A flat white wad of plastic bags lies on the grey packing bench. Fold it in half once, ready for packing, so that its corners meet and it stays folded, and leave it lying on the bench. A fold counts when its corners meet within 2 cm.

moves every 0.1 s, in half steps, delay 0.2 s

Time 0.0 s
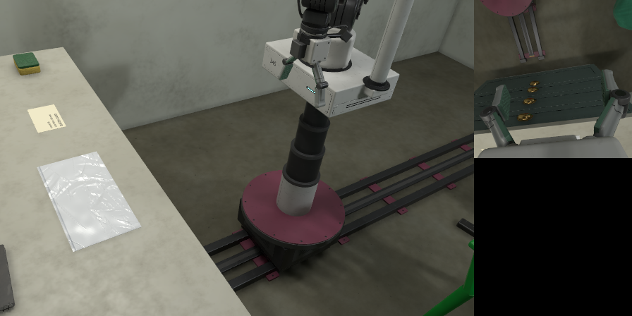C538 R556636490500600500554500416126e590507588

hold
B504500500
B514500500
B528500500
B541500500
B552500500
B559500500
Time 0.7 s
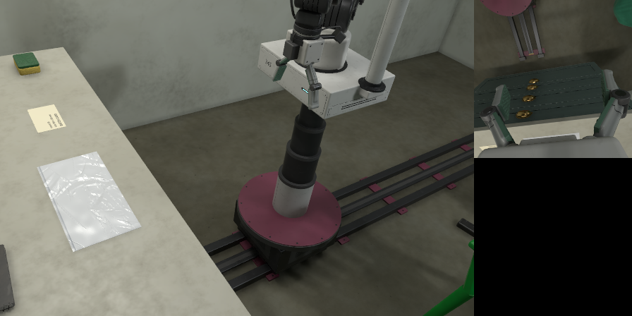C538 R549636486500600500554500416126e585507585

B562500500
B562500500
B558500500
B552500500
B542500499
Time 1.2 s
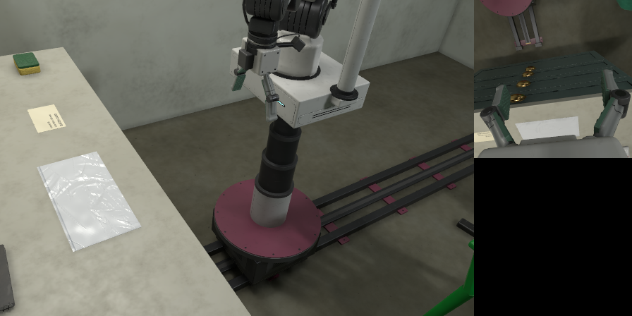C538 R522636469500600500554500416126e559507569

B530500500
B516500500
hold
hold
hold
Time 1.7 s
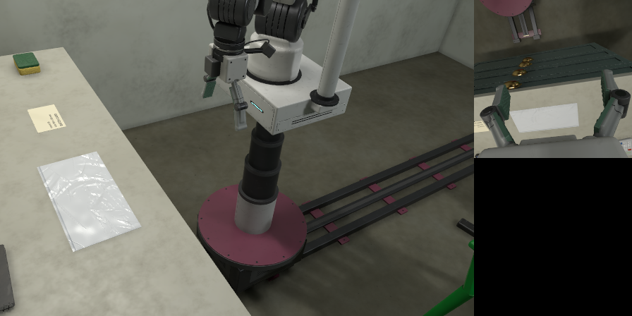C538 R508636459500600500554500416126e542507558

hold
hold
hold
R483506485
R464512467
R437522441
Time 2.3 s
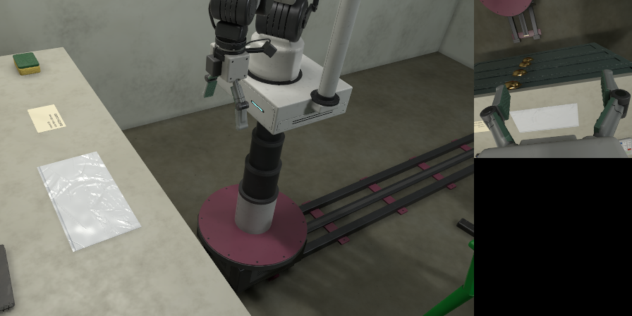C538 R508636460500600500554500416126e543507558

R418530423500500500484
R408536412
R404542407500500500468
R405546410
R405548410499500502473
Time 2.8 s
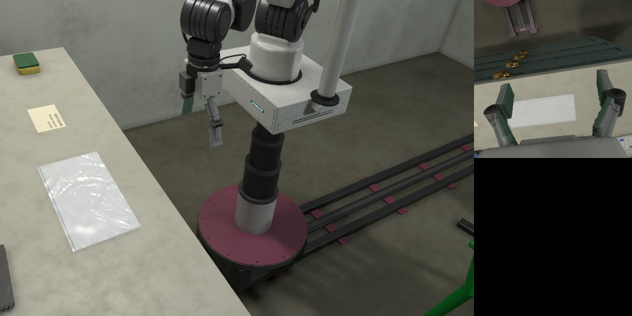C538 R494641446501600500554500416112e535510543

R404552412
R407554411499500502474
R407560414
R411564416499500502474
R414570418
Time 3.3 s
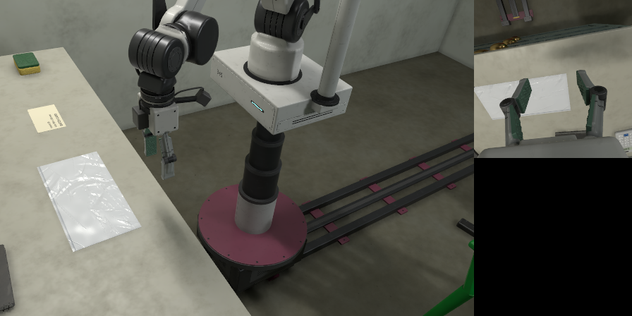C538 R474652427500600500554500416066e522521521

R417576422499500502476
R424580428
R434582439
R452570455
R470554472
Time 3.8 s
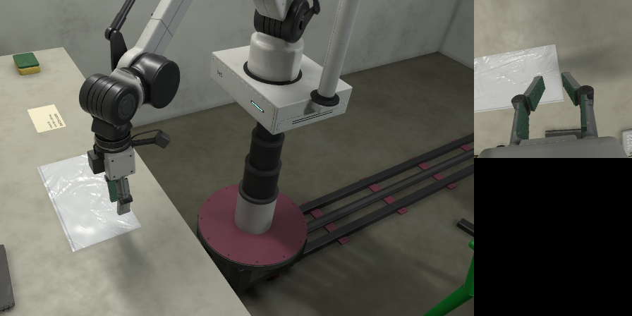C538 R456667410500600501554500416030e509538503

R485532486
hold
hold
hold
hold
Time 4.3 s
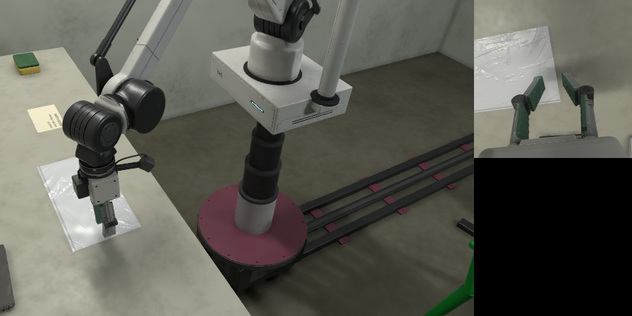C538 R451676405500600500554500416030e503548495

hold
R504516500
R505532499
R505544499
R503544499
R502536501
R500528500500500500496
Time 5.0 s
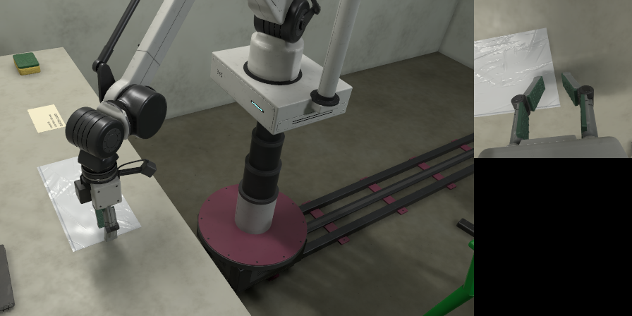C538 R452680405500600500554500416030e503550494

R499516502
R497512505500500500489
R496510507
R491510511500500500490
R490508513500500500491
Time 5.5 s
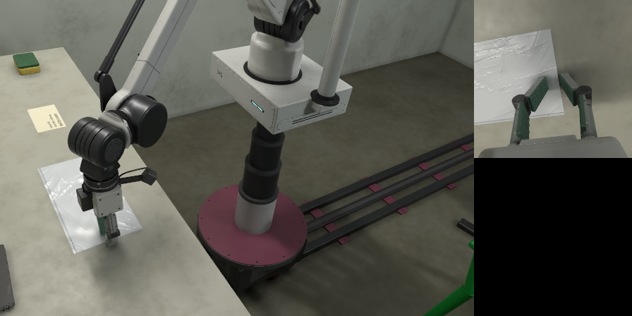C538 R452685405500600500554500416019e502552492

R490508513500500500494
hold
R495508509
hold
hold
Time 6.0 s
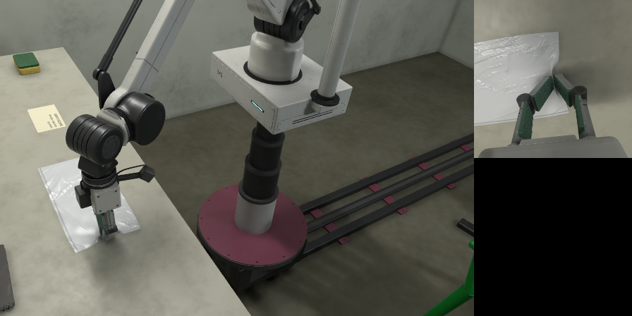C538 R451685407500600500554500416005e501551493

hold
hold
R495490504
R492470509
R485436521497500498500
R479408534493500496500
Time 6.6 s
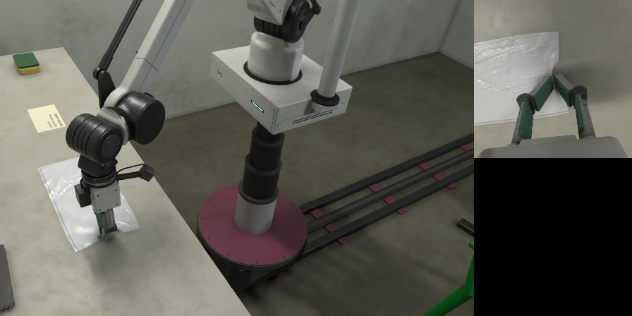C538 R450684408500600500554500416005e501551494

R468392553486500492500
R457392567479500488500
R448404583474500482500
R440422595469500479500
R433446602465500477500
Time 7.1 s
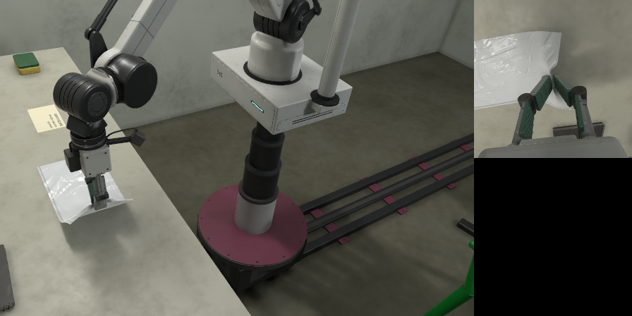C538 R445667416504600494554492416004e502539506

R429468609461500476500
R427492613459500475500
R427514613461500476500
R429538609465500477500
R433558602469500479500
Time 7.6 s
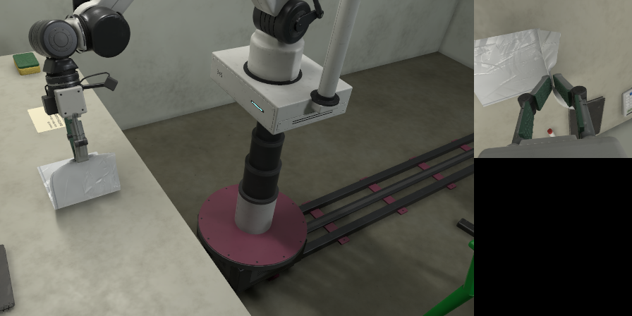C538 R431656437520593469550463422004e495530525

R440574592474500482500
R449582581480500486500
R459584564487500490500
R468578549491500495500
R479562534
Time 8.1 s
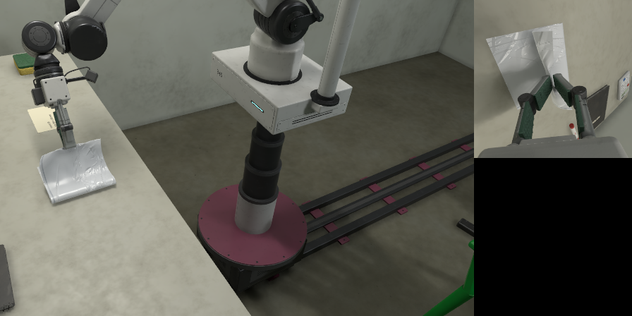C538 R418668458533579449543439433004e478539533

R487544522
R494524510
R497512505
R499504502
hold
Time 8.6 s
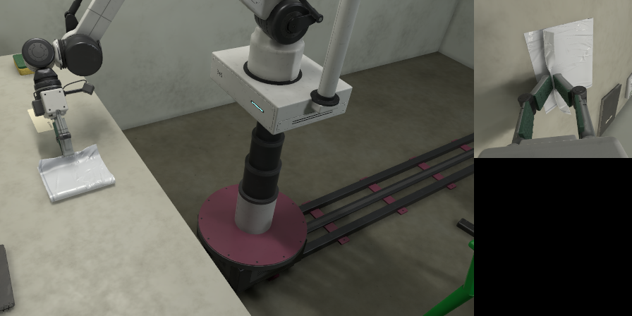C538 R413680465534576445541435436004e468548534

hold
hold
R500498500500498500512
R499496502500498500526
R498490503
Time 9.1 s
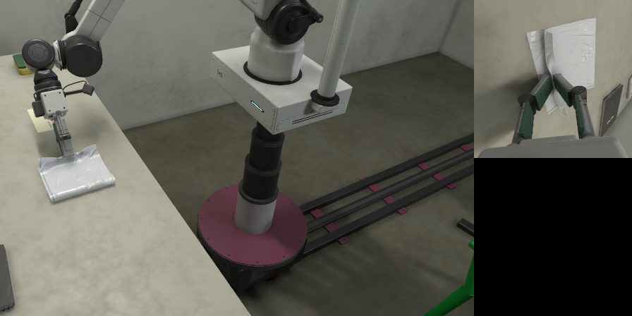C538 R413680466534577446542436436004e468548534

R497482510500500500530
R495464520
R492444533500500500526
R494420548
R495408558500500500527
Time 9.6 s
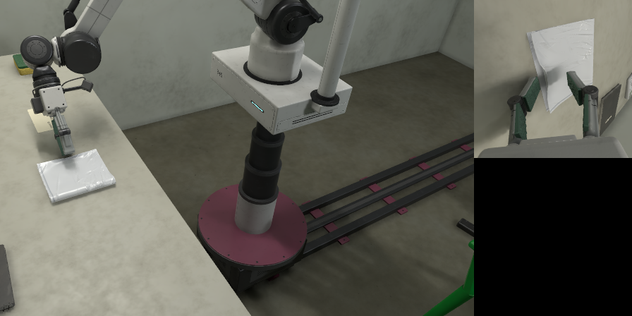C538 R412678467535577446542436436047e469546535

R498412557
R499428548
R501456529
hold
hold
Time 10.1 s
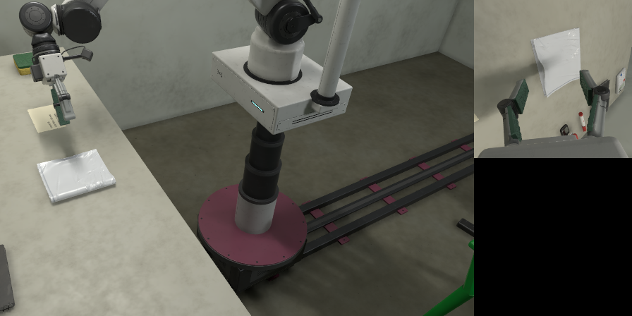C538 R411662477535577446542436436080e477535544

R500498500
hold
hold
hold
hold
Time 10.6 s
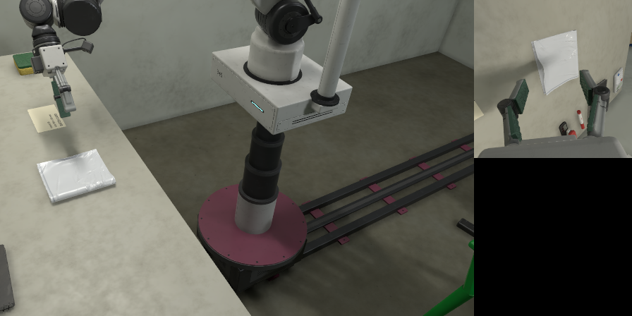C538 R412658480535577446542436436080e478533545

hold
hold
hold
hold
hold
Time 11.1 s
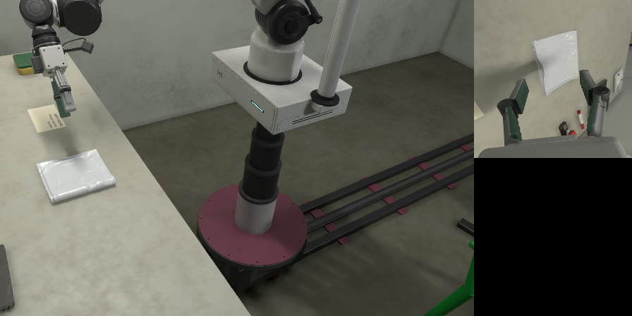C538 R412658480535577446542436436080e478533545

hold
hold
hold
hold
hold
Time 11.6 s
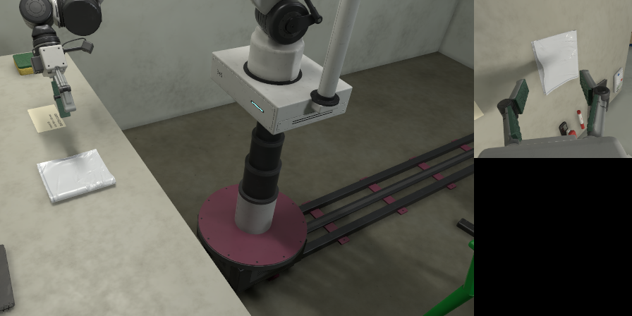C538 R412658480535577446542436436080e478533545

done
